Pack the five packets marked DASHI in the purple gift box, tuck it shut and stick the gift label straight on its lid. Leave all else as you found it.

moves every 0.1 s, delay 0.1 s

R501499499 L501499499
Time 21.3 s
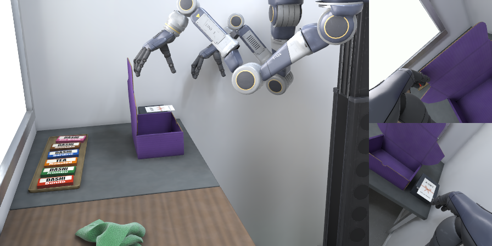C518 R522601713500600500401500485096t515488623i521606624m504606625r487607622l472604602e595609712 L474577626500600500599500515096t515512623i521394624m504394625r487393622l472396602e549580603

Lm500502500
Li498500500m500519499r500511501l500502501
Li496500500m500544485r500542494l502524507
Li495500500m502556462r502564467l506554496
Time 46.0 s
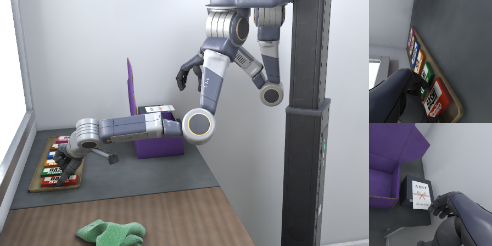C518 R503610698500600501406500535060t515509625i521584626m504585625r488585622l473587609e582614685 L402647572442581494511500401031t515486624i515423625m506456572r490460564l479461558e508601550

Lt501487499i501511499m500500497r500500497l501500497
Lm500500497r500500497
Lm500500497r500500497
L501497500t500489498i501512498m500500497r500500497l500500498
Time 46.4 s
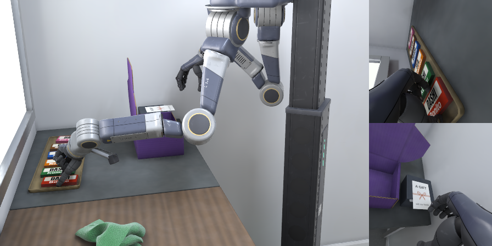C518 R503610698500600501406500535060t515509625i521584626m504585625r488585622l473587609e582614685 L402647572442581494511500401030t515484625i515423625m506456569r491460561l480461555e508601550

L501486501e500497494
L502471503m500500497r500499497l500499498e500495491
L503453509e498493490
L505440514e495491489
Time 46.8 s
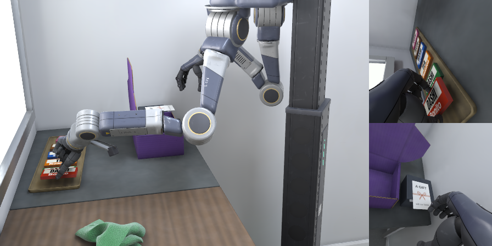C518 R503610698500600501406500535060t515509625i521584626m504585625r488585622l473587609e582614685 L402639573442581494511500401030t515485624i515423625m506456565r491460558l479461553e508600548

L507435519t501488499m500499498r499499499l500499499e491488488
L508433521
L511434523500499500500
L516436525r500498499l500499499
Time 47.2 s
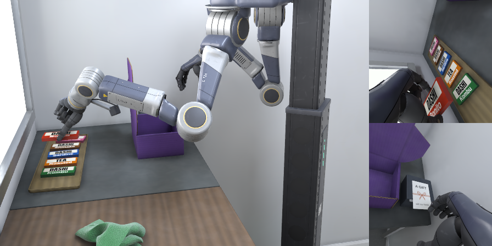C518 R503610698500600501406500535060t515509625i521584626m504585625r488585622l473587609e582614685 L405610582441581493511500401031t515485624i515423625m506455563r490459557l479459552e504595543

L522439528e483482489
Re500500501 L528443530501499500500e483480490
L535449531
L542454533500499500500
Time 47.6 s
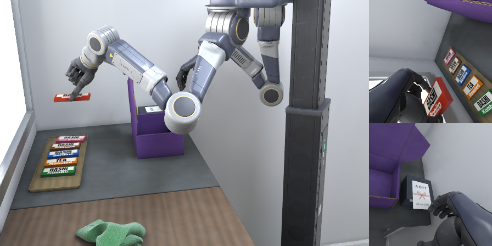C518 R503610698500600501406500535060t515509625i521584626m504585625r488585622l473587609e582614685 L415584594442581493513500401031t515485624i515423625m506455563r490457556l478458551e497588539

L547460534
L551466535
L554473536501499500500e477479503
L556478537e471473507
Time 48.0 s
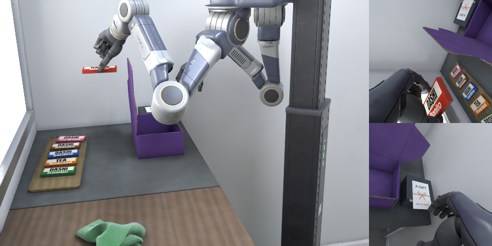C518 R503610698500600501406500535060t515509625i521584626m504585625r488585622l473587609e582614685 L436567609441580492514500401031t515485624i515423625m506455563r490457556l478458551e489580538

L557484538500499499500
L557492540500498499500
L554504542e458463536
L549517543e463468546
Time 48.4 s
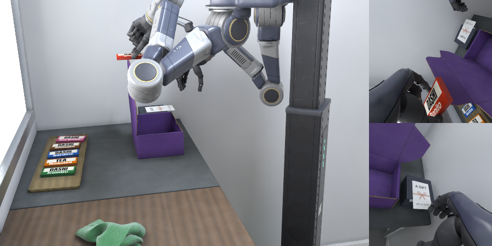C518 R503610698500600501406500535060t515509625i521584626m504585625r488585622l473587609e582614685 L461562626441580490516500401031t515485624i515423625m506455563r490457556l478458551e473567546

L536535540501498499500e476490548
L523549537e490512538
L511558532e503525520
L502563527500500500500e509529506
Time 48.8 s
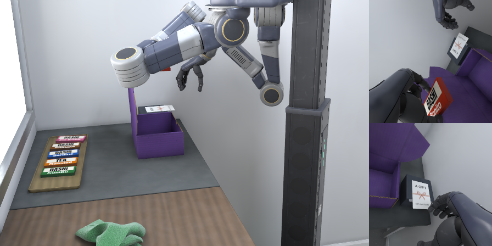C518 R503610699500600501406500535060t515509625i521584626m504585625r488585622l473587609e582614685 L474579643442581489517500402031t515485624i515423625m506455563r490457556l478458551e462561564

L496566523500499500500e512529498
L492567521e513526495
L489567519e513523495
Re500500500 L487567518e513521498
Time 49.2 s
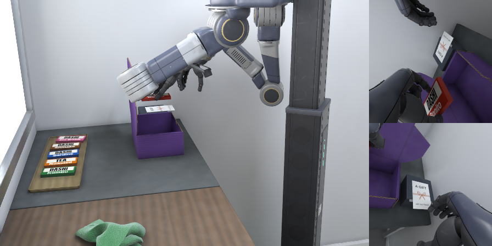C518 R503610698500600501406500535060t515509625i521584626m504585625r488585622l473587609e582614685 L472608653442581488519499402031t515485624i515423625m506455563r490457556l478458551e466573567

L487565517e512520502
L489561514e512519504
L493550509e511517504
L495537504e509513502
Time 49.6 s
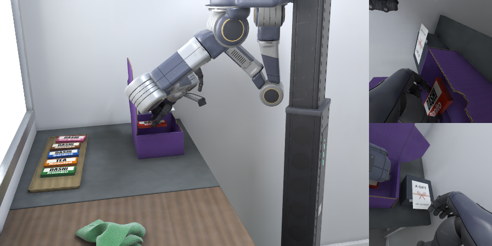C518 R503610699500600501406500535060t515509625i521584626m504585625r488585622l473587609e582614685 L467635660442581488519499402031t515485624i515423625m506455563r490457556l478458551e471581568

L497528502e507510501
L498522501e506507501
L500513500e504504501
L500504499e501501500
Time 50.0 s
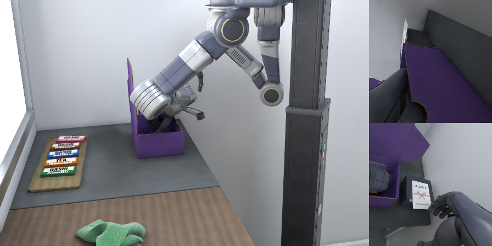C518 R503610699500600501406500535060t515509625i521584626m504585625r488585622l473587609e582614685 L466647662442581489519499402031t515485624i515423625m506455563r490457556l478458551e474586570

Le500500499
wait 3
L501500499
Lt499488498
hold
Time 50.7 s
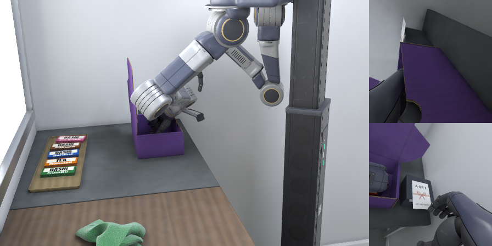C518 R503610699500600501406500535060t515509625i521584626m504585625r488585622l473587609e582614684 L466647661442581489519500402031t515485624i515423625m506455563r490457556l478458551e475586569

hold
Lt501494500i501506500
L501498499t501500500i500501500
L501497499t501502500i500499500
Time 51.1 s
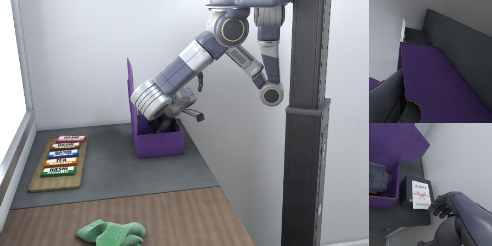C518 R503610699500600501406500535060t515509625i521584626m504585625r488585622l473587609e582614684 L466647661442581489519500402031t514485624i515423625m506455563r490457556l478458551e475586569

L500496500t501503500i500497500
L500487499t500503500i500496500
L501475497t500507500i500492500m500501503r500501502l500501501
L501459493500499500500t500508500i500491500m500500506r500503503l501503503e489484494
